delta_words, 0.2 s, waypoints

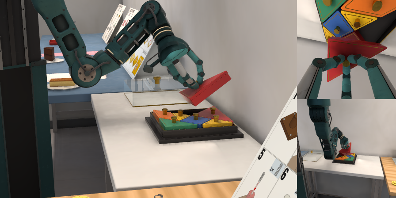R 131 297 1433, 56 83 2, 15 -12 98, 9, tips 0 -13 152, 10 6 152, -11 7 152. Base. Camera 439, 0 23 97, 100 2 0

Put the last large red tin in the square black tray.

R left 6 down 1 away 19 tipnear 7 ccw 14 tipleft 9 close 9t500509496i490494494m509493494 B501500500
